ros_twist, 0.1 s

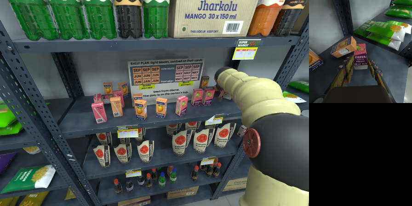R 661 -398 33, 47 -63 -62, -80 -60 1, 45. Base. Head -10 32. Camera 64 173 400, 83 -15 -53, -17 -98 0

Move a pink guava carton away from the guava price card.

twist: {linear: {x: -0.021, y: -0.014, z: 0.000}, angular: {x: 0.00, y: 0.00, z: 0.00}}
gripper: {position: 0.036}
cmd_vel: {linear: {x: 0.000, y: 0.000}, angular: {z: 0.00}}
head: {pan: 0.00, tilt: 0.00}
